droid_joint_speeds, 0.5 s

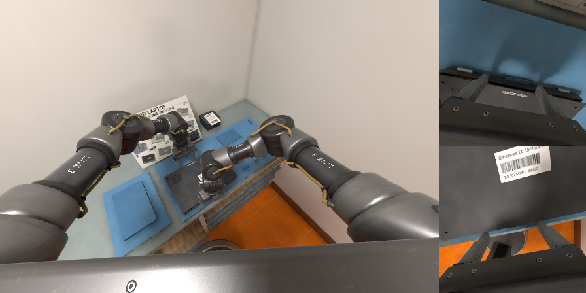R joints 72 -5 -116 93 -63 -25 -26, 386 22 881, 10 7 -99, 54 -84 0, 100. L joints 77 5 -123 47 -56 20 -8, 596 154 880, -10 -7 -99, 54 -84 0, 100. Torso joints 900. Base. Camera 126 -8 1590, 62 -3 -78, -5 -100 0

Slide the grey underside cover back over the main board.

[-0.02, 0.00, -0.01, -0.03, 0.02, -0.01, -0.03, 0.09, -0.03, -0.02, -0.02, -0.06, 0.02, 0.02, -0.02, 0.09, 0.000, 0.000, 0.000, 0.000]
